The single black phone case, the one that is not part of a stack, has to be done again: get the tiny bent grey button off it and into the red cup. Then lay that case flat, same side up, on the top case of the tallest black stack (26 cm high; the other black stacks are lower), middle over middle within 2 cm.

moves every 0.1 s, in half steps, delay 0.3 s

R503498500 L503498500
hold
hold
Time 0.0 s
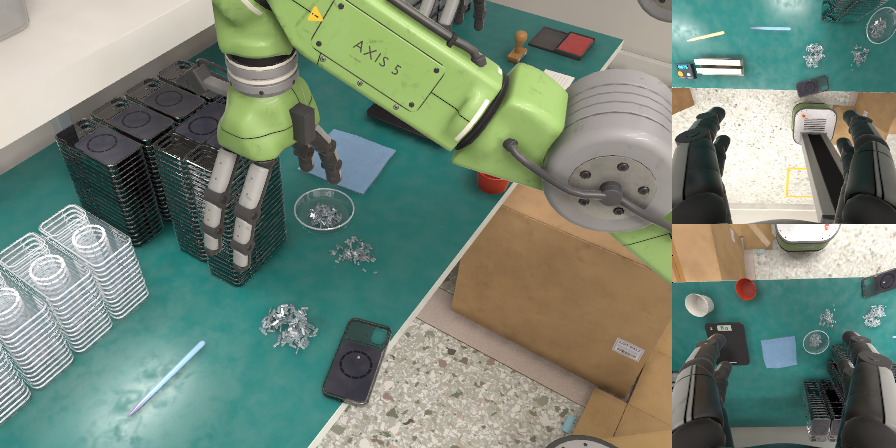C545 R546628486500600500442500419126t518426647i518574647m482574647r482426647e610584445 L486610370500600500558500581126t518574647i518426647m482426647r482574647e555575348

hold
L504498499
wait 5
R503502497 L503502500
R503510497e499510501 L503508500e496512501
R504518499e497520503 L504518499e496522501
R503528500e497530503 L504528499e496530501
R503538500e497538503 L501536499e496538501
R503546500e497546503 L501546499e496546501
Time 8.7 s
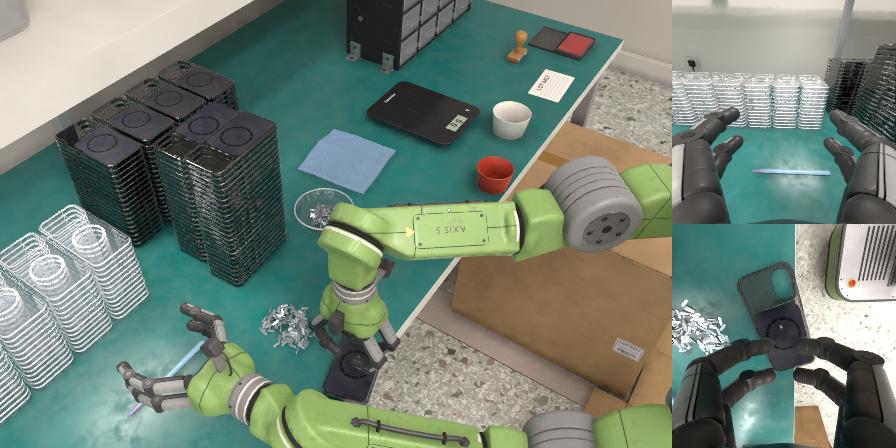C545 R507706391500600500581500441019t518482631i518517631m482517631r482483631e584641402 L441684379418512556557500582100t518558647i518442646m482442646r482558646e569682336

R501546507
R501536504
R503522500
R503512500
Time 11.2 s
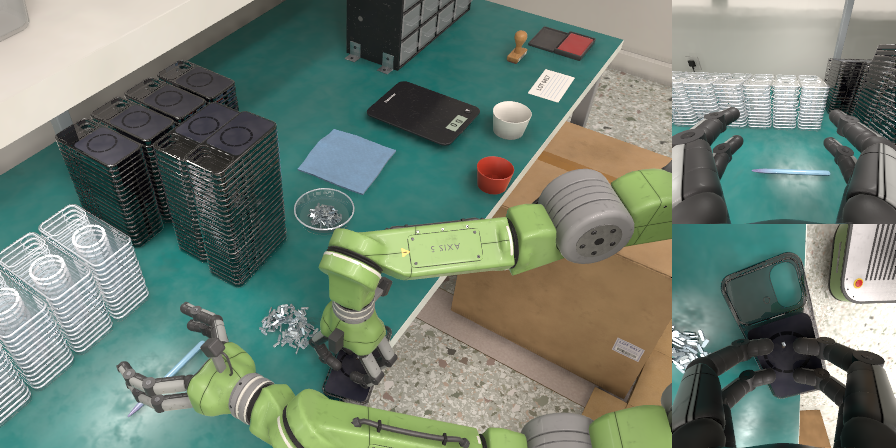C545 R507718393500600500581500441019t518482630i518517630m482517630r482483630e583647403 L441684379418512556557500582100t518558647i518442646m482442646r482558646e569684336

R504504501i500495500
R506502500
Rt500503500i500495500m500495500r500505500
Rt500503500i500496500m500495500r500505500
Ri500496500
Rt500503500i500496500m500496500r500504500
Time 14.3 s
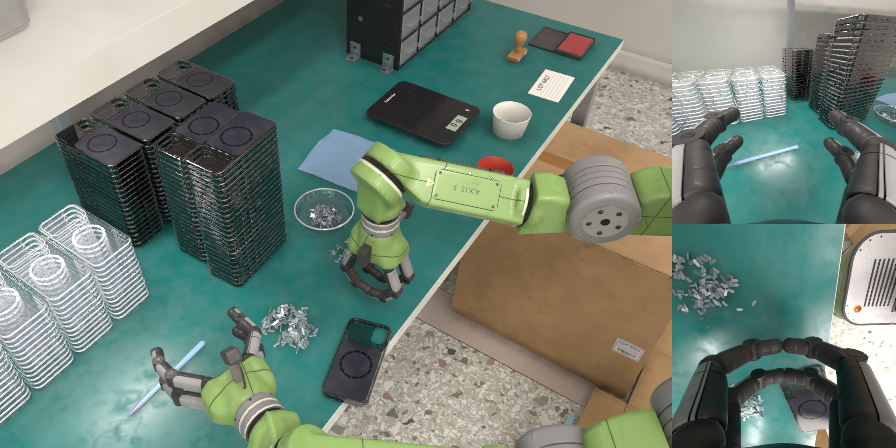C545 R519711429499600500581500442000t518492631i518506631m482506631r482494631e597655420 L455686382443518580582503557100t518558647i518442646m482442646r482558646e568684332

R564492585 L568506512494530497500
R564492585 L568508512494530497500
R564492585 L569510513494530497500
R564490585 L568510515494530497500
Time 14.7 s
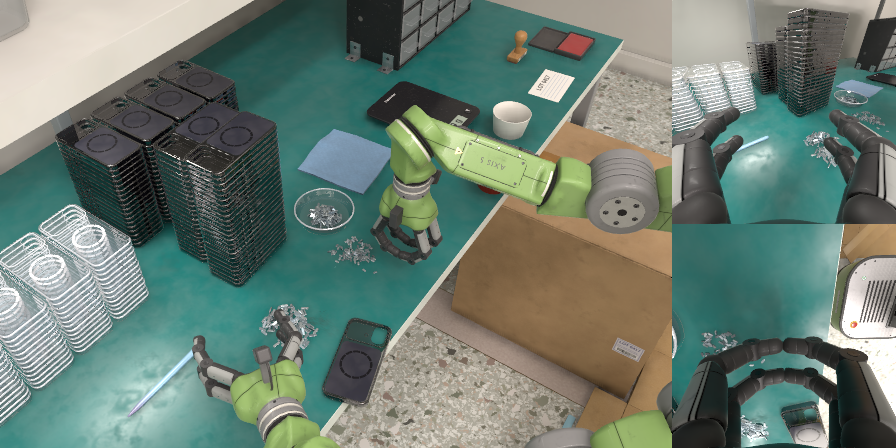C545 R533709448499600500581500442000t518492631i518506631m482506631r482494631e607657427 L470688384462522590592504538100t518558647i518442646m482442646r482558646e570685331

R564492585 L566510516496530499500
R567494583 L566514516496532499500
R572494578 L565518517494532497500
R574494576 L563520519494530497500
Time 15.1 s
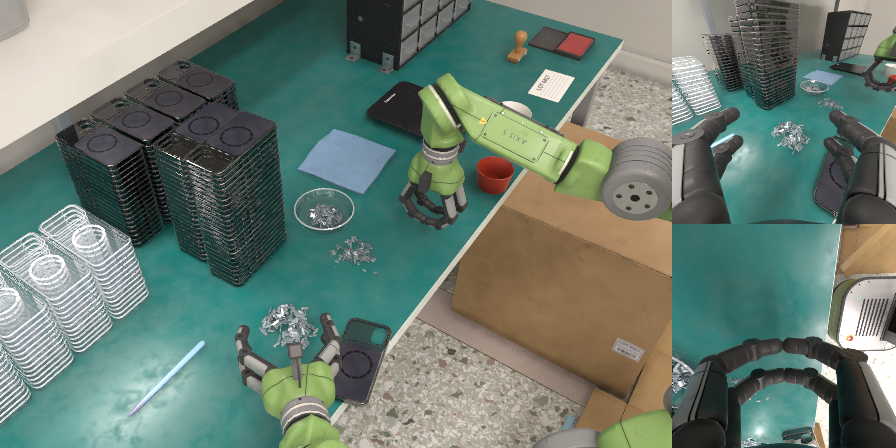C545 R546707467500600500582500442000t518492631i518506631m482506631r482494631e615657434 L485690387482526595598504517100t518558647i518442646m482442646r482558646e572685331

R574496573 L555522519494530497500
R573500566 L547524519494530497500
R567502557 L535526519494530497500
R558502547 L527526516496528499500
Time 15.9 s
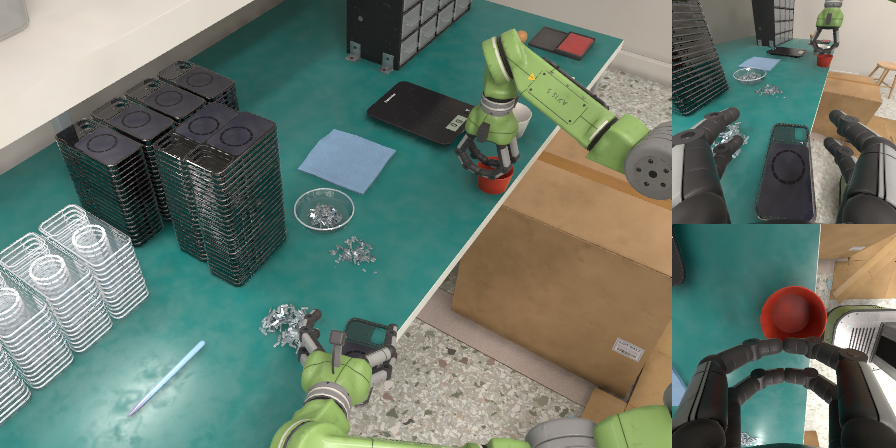C545 R576706498500600500581500442000t518492631i518506631m482506631r482494631e629656443 L508700395524533591597501474100t518558647i518442646m482442646r482558646e569683334

R503504500 L506502500
L501500499
hold
hold
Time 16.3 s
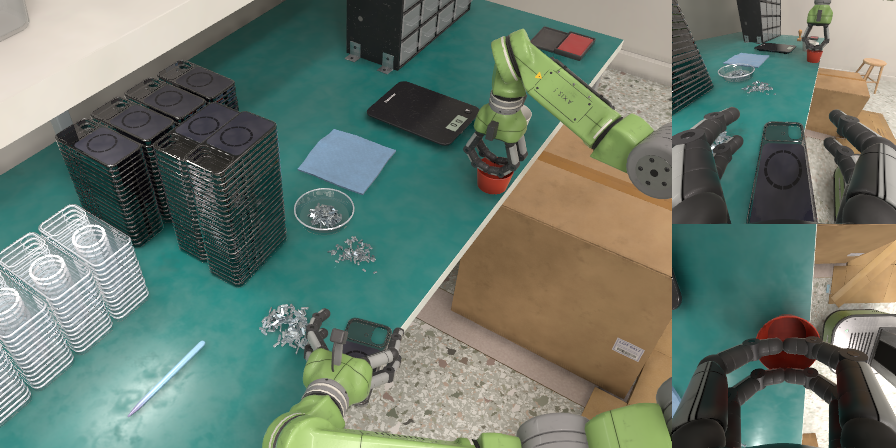C545 R580709501500600500581500442000t518492631i518506631m482506631r482494631e630657444 L510703397530534589595500468100t518558647i518442646m482442646r482558646e568683335

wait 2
R500500497
hold
L501500499
hold
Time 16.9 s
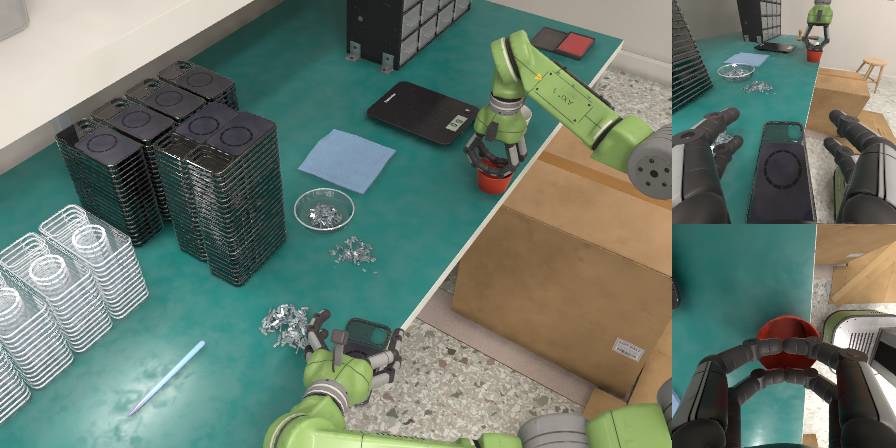C545 R580709501500600500581500442000t518492631i518506631m482506631r482494631e630658444 L510703396530534589595500468100t518558647i518442646m482442646r482558646e568683335

R501498499
hold
Rt500502499i500497498m500497498r500503498 L501508499t500496500i500502500m500502500r500498500
Rt500500499i500499500m500499500r500501500 L500524497t500488500i500513501m500513501r500487501
Rt500499500i500501500m500501500r500499500 L500534497500502500500t500496500i500503500m500503500r500497500
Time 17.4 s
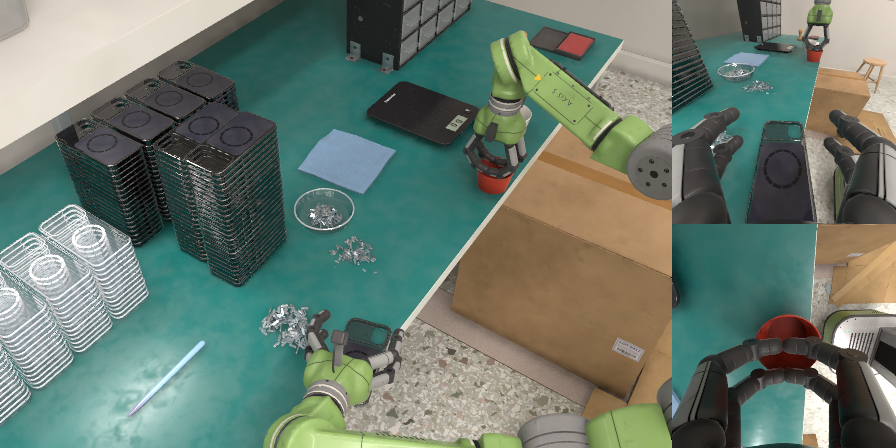C545 R579709501500600500581500442000t518492631i518506631m482506631r482494631e630658444 L510703396530534589595500468100t518558647i518442646m482442646r482558646e568683335

Rt500498500i500503500m500502500r500498500 L501536499t500495501i500509501m500509501r500491501
Rt500493501i500508500m500508500r500492500 L501530499t500503500i500497500m500497500r500503500
Rt500493500i500509500m500509500r500491500 L501520499
Rm500507500r500493500 L503512497
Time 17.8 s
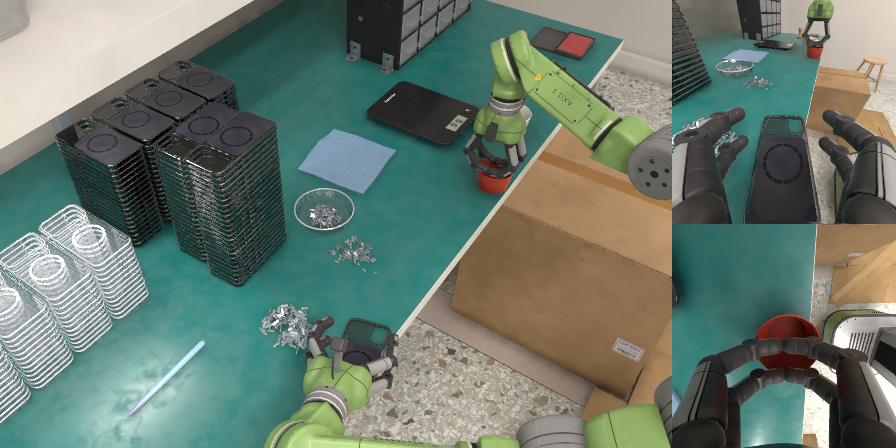C545 R579709501500600500581500442000t518492631i518507631m482507631r482493631e630658444 L509708396531534589595500467084t518550647i518450647m482450647r482550647e567684335

hold
hold
hold
hold
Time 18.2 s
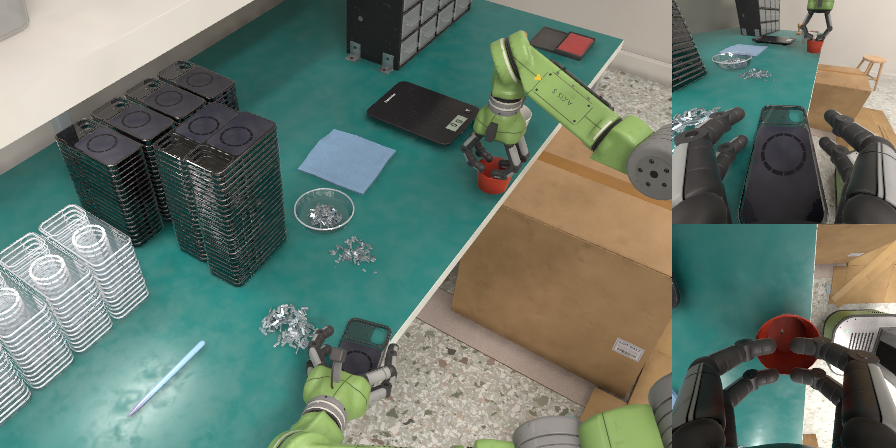C545 R579709501500600500581500442014t518485631i518515631m482515631r482485631e630658444 L509713396531534589594500467089t518553647i518447647m482447647r482553647e567684335

Lm500518500r500482500
Lm500520500r500480500
Lm500519500r500481500
Lm500519498r500481498
Lm500520498r500480498
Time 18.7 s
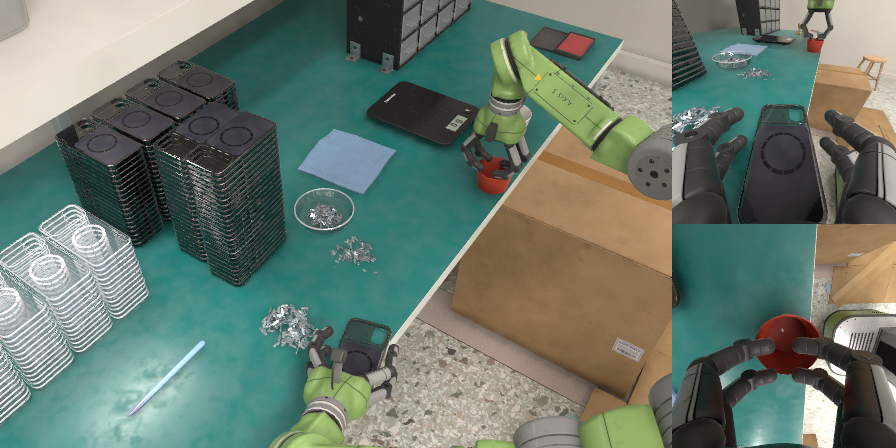C545 R579709501500600500581500442016t518484631i518516631m482516631r482484631e630658444 L510713396531534589594500467090t518553647i518447647m482450647r482550647e567685335

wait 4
R501490499t500495500i500504500m500505500r500495500 L500488503
R501480499t500489502i500510500m500510500r500490500 L497476503
R503470500t500485501i500515500m500515500r500485500 L494460506500494500500
R506460500t500485505i500518507m500518507r500482507 L493444510500486500500
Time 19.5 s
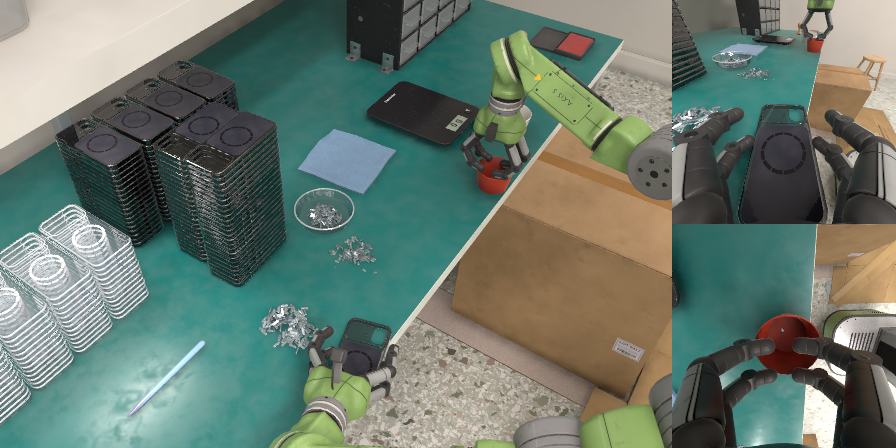C545 R579709501500600500581500442016t518484631i518516631m482516631r482484631e630658444 L510713396531534589594500467090t518553647i518447647m482457647r482543647e567685335

R513448504t500488507m500514508r500486508 L493424518501478501500
R521442507i500508506m500508506 L494412525501470501500
R527442507e503482509 L495404535500464500500
R527450507e506488509 L497402542500462500500e523502503
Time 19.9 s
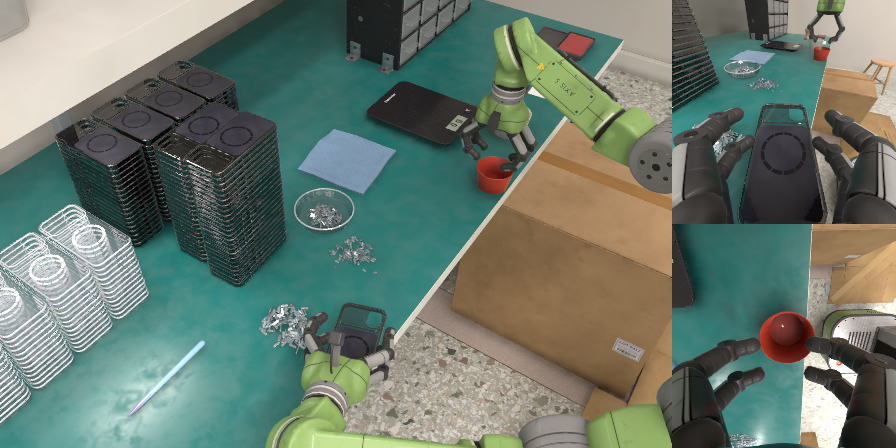C545 R580702501500600500582500442050t518467634i518533635m482533635r482467635e630655444 L507703398524534591597500474090t518553647i518447647m482457647r482543647e568684335

R523458509e504486507 L495402544503464500500
R520466509e503486509 L494402545503464500500
R516476504 L495402544501462501500
R510484501 L495402544501462501500
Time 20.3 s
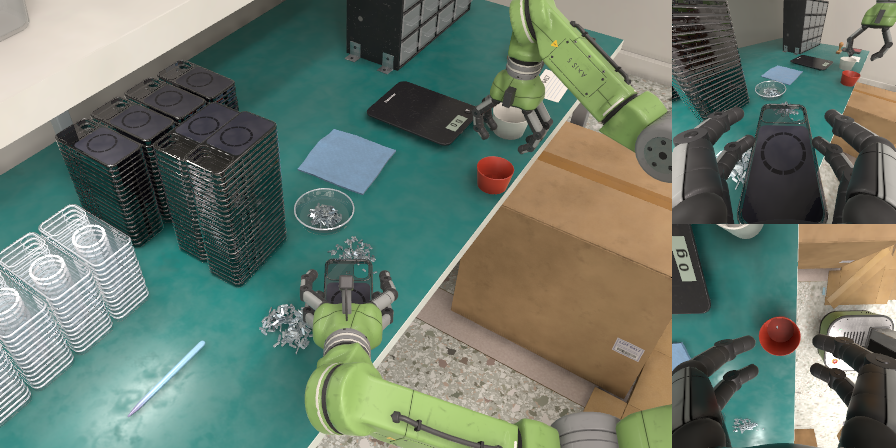C545 R585690503500600500581500442060t518462639i518538639m482538639r482462639e632650445 L505682406500535594600500500090t518553647i518447647m482457647r482543647e577684336

R506492500 L493404547500464500500
R503496500 L487406549500464500500
L474416556501462501500
L459430560501462501500
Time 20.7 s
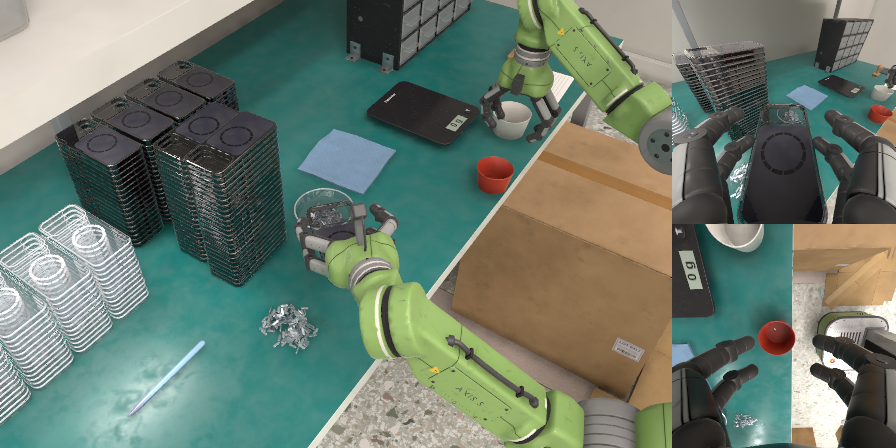C545 R588685504500600500582500442060t518462639i518538639m482538639r482462639e632647446 L503661416474535590596500528090t518553647i518447647m482457647r482543647e581681339

L443448565500462500500
L430466569500462500500
L423484567499462501500
L420496564499462501500
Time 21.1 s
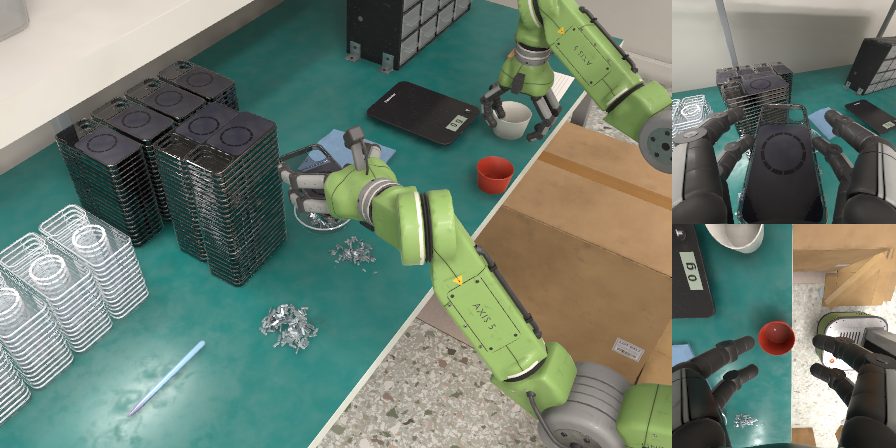C545 R588685504500600500581500442060t518462639i518538639m482538639r482462639e632647446 L495644429450534580585500553090t518553647i518447647m482457647r482543647e576675347

L422502560501462501500
L426502556500464503500
L437502548499470501500
L447504541500476500500
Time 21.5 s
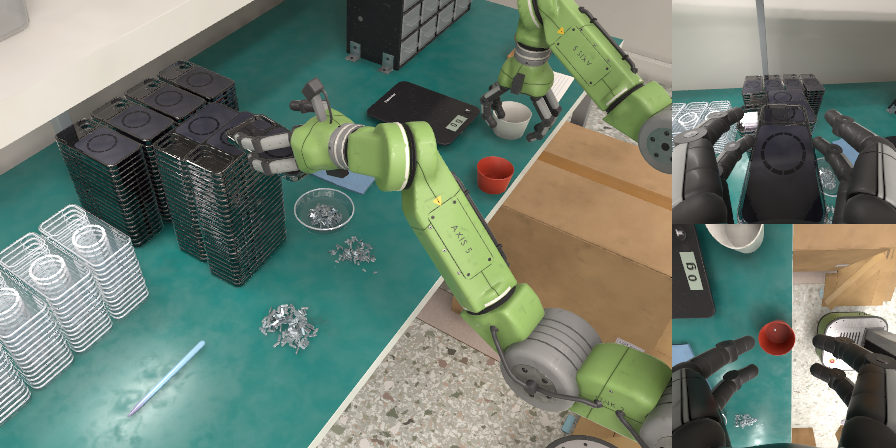C545 R588685504500600500581500442060t518462639i518538639m482538639r482462639e632647446 L477641443430534563567499574090t518553647i518447647m482457647r482543647e567667361

L460514528
L473520518499496501500
L484520507
L494516500
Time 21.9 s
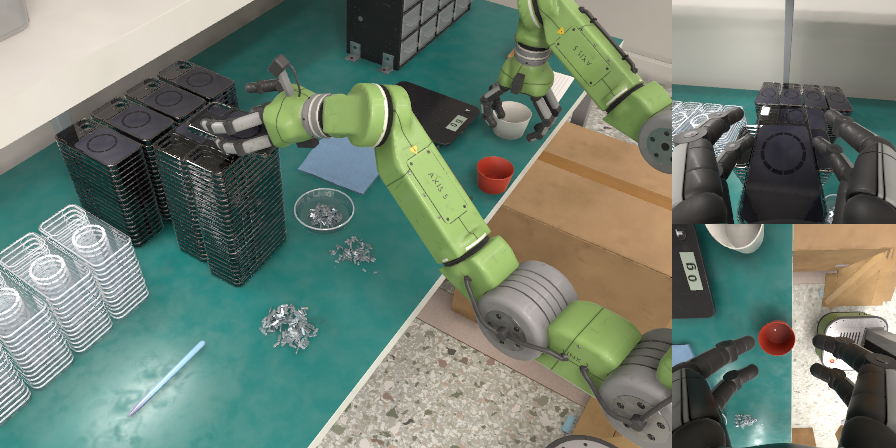C545 R588685504500600500581500442060t518462639i518538639m482538639r482462639e632647446 L463641453419534548551499586090t518553647i518447647m482457647r482543647e561659374

hold
L501504496
hold
hold
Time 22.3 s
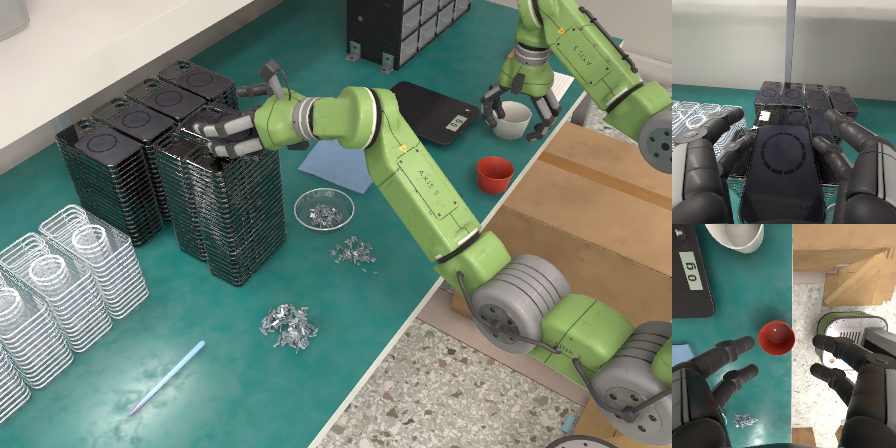C545 R588685504500600500581500442060t518462639i518538639m482538639r482462639e633647446 L460644455419534547550500587090t518553647i518447647m482457647r482543647e559658376

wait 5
L501500496
L501504496
L500506497
L500506497
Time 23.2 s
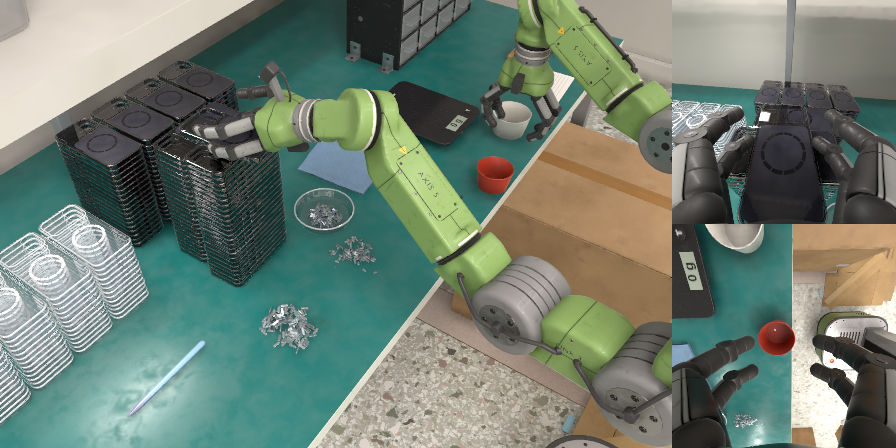C545 R588685504500600500581500442060t518462639i518538639m482538639r482462639e632647446 L460645455419534547550500587090t518553647i518447647m482457647r482543647e559659375

hold
hold
Lm500491500r500509500
Lm500484499r500516499
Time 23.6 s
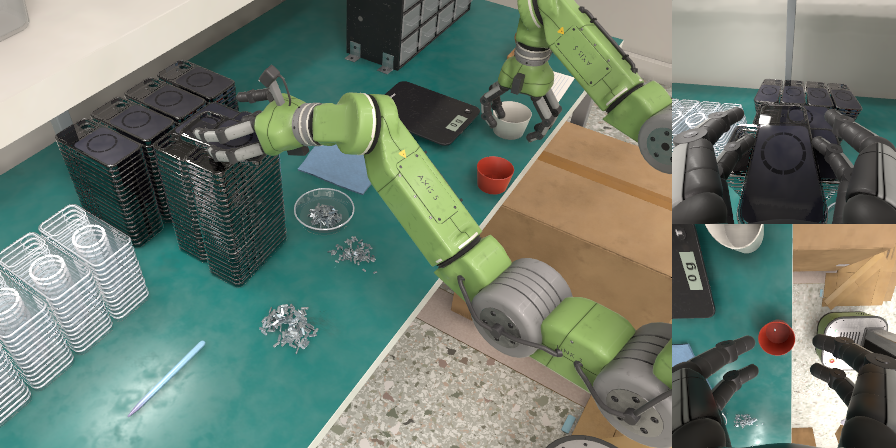C545 R588685504500600500581500442060t518462639i518538639m482538639r482462639e632647446 L460647455419534547550500587090t518553647i518447647m482457647r482543647e559659375

Lm500480498r500520498
Lm500490499r500510499
L501498499m500502500r500498500
Lm500507500r500493500
Lm500506500r500494500
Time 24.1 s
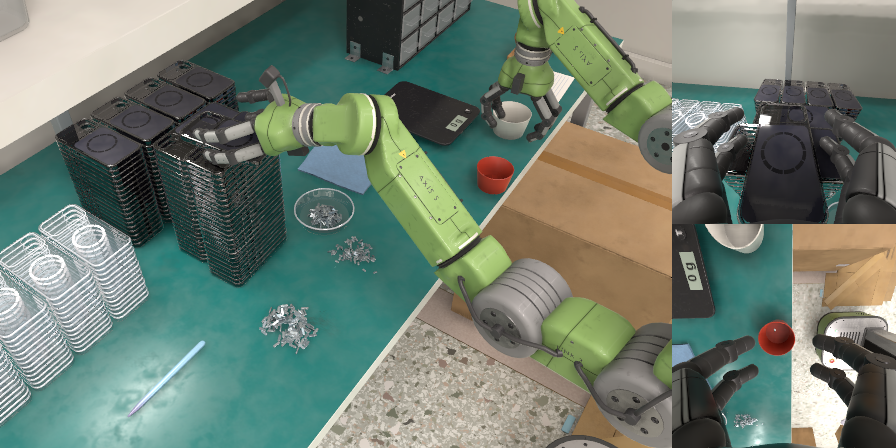C545 R588685504500600500581500442060t518462639i518538639m482538639r482462639e632647446 L460647455419534547550500587090t518553647i518447647m482444647r482556647e559659375

hold
Lm500502500r500498500
hold
hold
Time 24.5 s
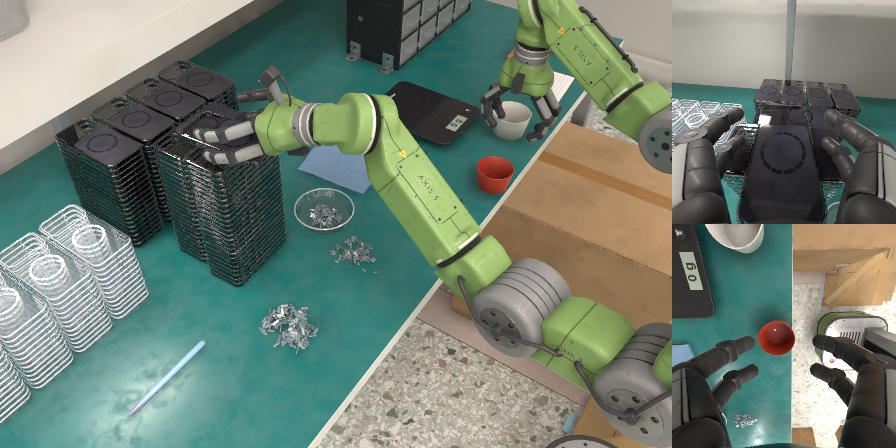C545 R588685504500600500581500442060t518462639i518538639m482538639r482462639e632647446 L460647455419534547550500587090t518553647i518447647m482446647r482554647e559659375

hold
L506490494
L514482489
L527476482
L541474473
L558478465
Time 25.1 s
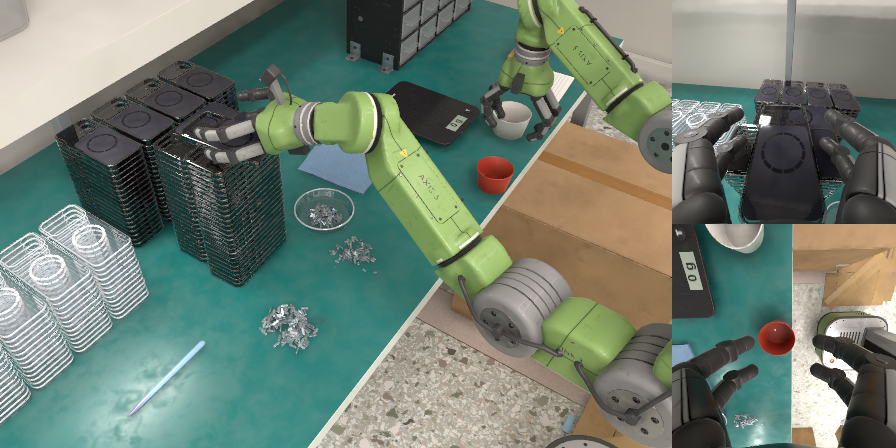C545 R588685504500600500581500442060t518462639i518538639m482538639r482462639e632647446 L461645454419534547550500587090t518553647i518447647m482447647r482553647e560659375

L571486455
L578492451
L577494453
L568494458
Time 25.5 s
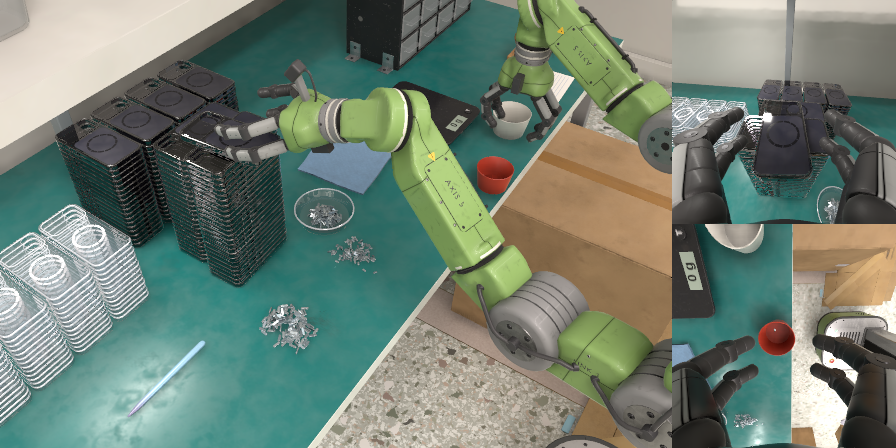C545 R588685504500600500581500442060t518462639i518538639m482538639r482462639e632647446 L471641448419534547550500586090t518553647i518447647m482447647r482553647e564662372

L557494467
L543496472
L531498480
L517500489
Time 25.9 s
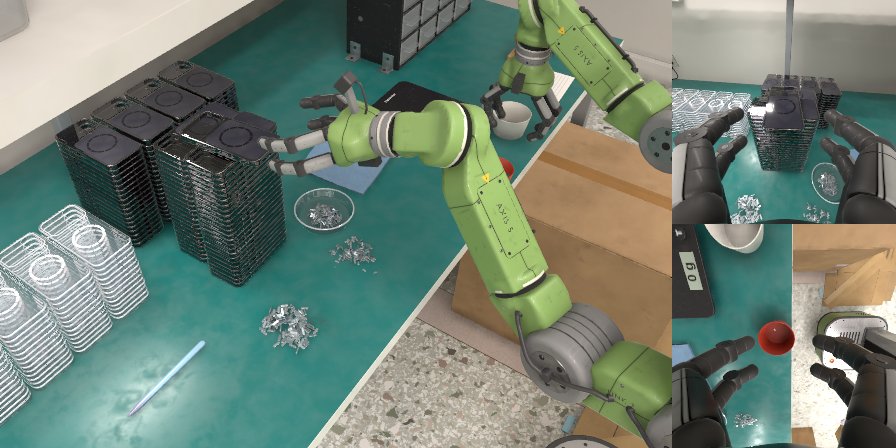C545 R588685504500600500581500442060t518462639i518538639m482538639r482462639e632647446 L487639439419533548550500586090t518553647i518447647m482447647r482553647e574668364

L506498494
hold
hold
hold
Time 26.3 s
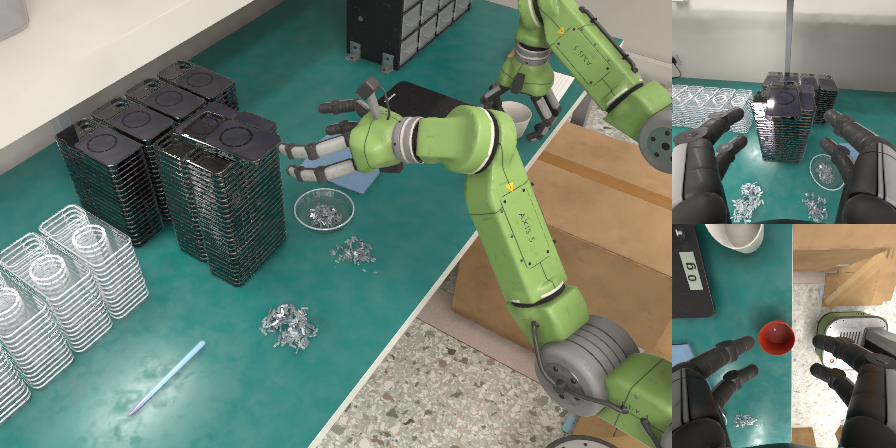C545 R588685504500600500581500442060t518462639i518538639m482538639r482462639e632647446 L493639436419534547550500587090t518553647i518447647m482447647r482553647e579670361

hold
hold
hold
hold
